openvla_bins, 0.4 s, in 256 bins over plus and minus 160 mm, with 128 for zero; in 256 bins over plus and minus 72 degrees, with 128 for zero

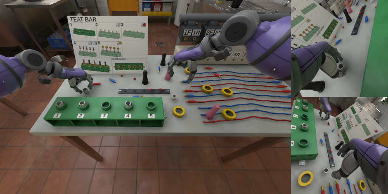R 139 -84 463, 0 65 76, -79 -47 40, 58, tips 15 9 124, 24 80 125, 6 84 125, -10 40 66. L -308 -43 576, 0 64 76, -72 54 -45, 32, tips 15 -23 124, 24 -70 125, 7 -71 125, -10 -40 66. Base. Head 0 50. Camera 1244, 0 -64 -77

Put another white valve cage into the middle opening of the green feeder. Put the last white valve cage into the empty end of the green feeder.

128 156 161 128 128 128 93 128 134 128 128 123 128 129 121 128 128 128 128 128 128 129 128 128 128 86 128 128 128 128 128 128 128 128 128 128 128 128 128 128 128 128 128
